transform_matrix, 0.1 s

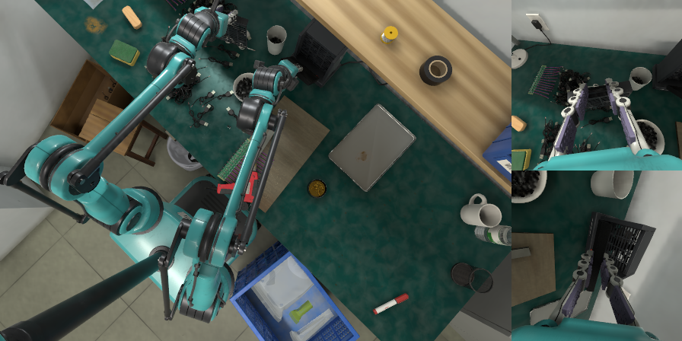R 744 108 168, 62 3 -79, 78 4 62, 14. L 697 375 251, 65 30 -69, 42 -91 0, 34. Camera 341 -92 1099, 8 7 -99, 70 -72 0
right matrix: -0.053 0.784 0.618 0.744 0.999 0.040 0.035 0.108 0.002 0.619 -0.785 0.168; gripper: 0.014
left matrix: 0.631 0.417 0.654 0.697 0.290 -0.909 0.300 0.375 0.720 0.000 -0.694 0.251; gripper: 0.034

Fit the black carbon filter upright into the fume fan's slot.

right matrix: -0.056 0.789 0.612 0.755 0.998 0.041 0.038 0.108 0.005 0.613 -0.790 0.165; gripper: 0.000
left matrix: 0.631 0.417 0.654 0.697 0.289 -0.909 0.301 0.375 0.720 -0.001 -0.694 0.252; gripper: 0.000
